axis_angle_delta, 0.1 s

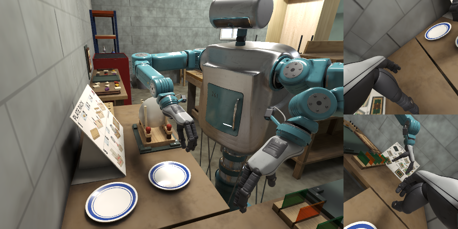R 418 125 178, 3 31 -95, 8 95 31, 23, tips 15 28 124, 24 66 125, 6 66 125. L 401 369 180, 0 0 -100, -100 0 0, 96, tips 15 12 123, 21 -106 124, 4 -106 125. Base. Camera 752 553 516, -50 -77 -39, -84 54 1

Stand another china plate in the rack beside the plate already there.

right position: 0.7 -0.3 -3.2; rotation: -0.94 0.08 -0.34 8.9; thumb: 0.0 0.0 0.0; index: 0.0 0.0 0.0; middle: 0.0 0.0 0.0
left position: 0.0 0.0 0.0
